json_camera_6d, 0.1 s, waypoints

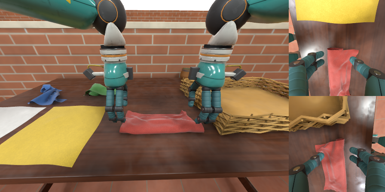R 163 45 303, 0 88 48, -3 48 -87, 64, tips 0 -41 146, 12 40 147, -12 40 147. L -71 43 308, 1 88 48, 4 -48 88, 64, tips 0 41 146, 12 -40 146, -12 -40 147. Base. Head 0 29. Camera 260, 0 -88 -48
{"right": {"position": [0.163, 0.045, 0.303], "rotation": [0.999, 0.016, -0.030, -0.034, 0.484, -0.875], "gripper": 0.064, "thumb": [0.000, -0.041, 0.146], "index": [0.012, 0.040, 0.147], "middle": [-0.012, 0.040, 0.147]}, "left": {"position": [-0.071, 0.043, 0.308], "rotation": [-0.999, -0.011, 0.035, 0.036, -0.481, 0.876], "gripper": 0.064, "thumb": [0.000, 0.041, 0.146], "index": [0.012, -0.040, 0.146], "middle": [-0.012, -0.040, 0.147]}, "base": [0.000, 0.000, 0.000], "head": [0.001, 0.500]}

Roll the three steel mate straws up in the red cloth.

{"right": {"position": [0.158, 0.046, 0.303], "rotation": [0.999, 0.019, -0.034, -0.039, 0.483, -0.875], "gripper": 0.064, "thumb": [0.000, -0.041, 0.146], "index": [0.012, 0.040, 0.147], "middle": [-0.012, 0.040, 0.147]}, "left": {"position": [-0.067, 0.043, 0.307], "rotation": [-0.999, -0.014, 0.039, 0.041, -0.483, 0.875], "gripper": 0.065, "thumb": [0.000, 0.042, 0.146], "index": [0.012, -0.041, 0.147], "middle": [-0.012, -0.040, 0.147]}, "base": [0.000, 0.000, 0.000], "head": [0.009, 0.501]}
